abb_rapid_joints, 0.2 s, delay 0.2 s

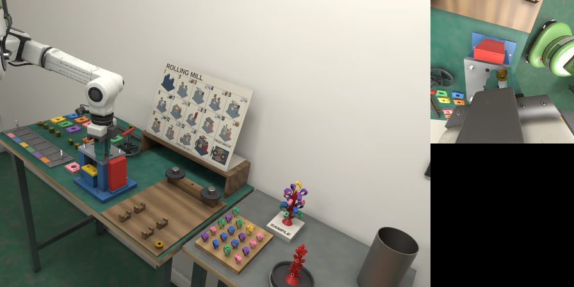R joints -69 83 110 123 -72 -79 1, 641 51 156, 0 3 -100, -86 -52 -1, 22. Torso joints 569. Base. Camera 180 -851 741, 66 59 -46, 71 -70 12
MoveAbsJ [-68.8,82.9,109.8,123.3,-72.2,-79.2,1.1], vmax, fine, tool0;
g_MoveTo 22.1;
Set_torso [569.2];
Set_base [0.0,0.0,0.0];

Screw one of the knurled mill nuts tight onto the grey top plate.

MoveAbsJ [-68.5,82.9,110.0,123.1,-72.1,-79.0,53.3], vmax, fine, tool0;
g_MoveTo 0.4;
Set_torso [570.5];
Set_base [-0.1,0.0,0.0];
